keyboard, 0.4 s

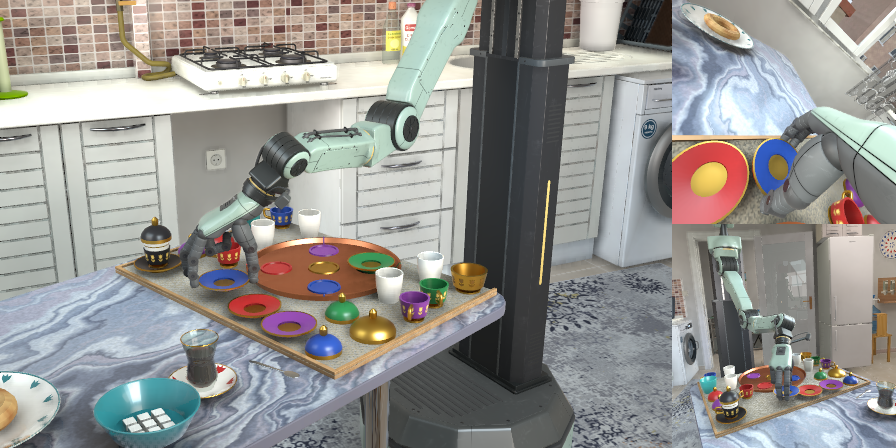R -216 620 1469, -1 100 0, -99 -1 -11, 91, tips 19 1 149, 31 111 150, 8 112 150, -13 49 73. Base. Camera 671, 0 33 94, 100 0 0

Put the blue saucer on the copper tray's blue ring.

> r6 x15 ring 0 1 -3
